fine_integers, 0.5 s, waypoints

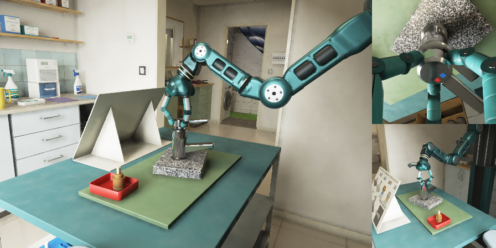R 629 8 174, 0 0 -100, -93 -37 0, 37, tips 0 -25 151, 24 14 152, -23 14 152. Camera 266 819 371, 38 -90 -22, -92 -39 4
62914,767,17393,25991,-17636,-40,3655,0,-2543,15143,2361,1363,15172,-2340,1351,15172

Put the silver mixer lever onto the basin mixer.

62925,747,16174,25983,-17641,-42,2193,0,56,13841,-1039,-437,12963,1060,-449,12966
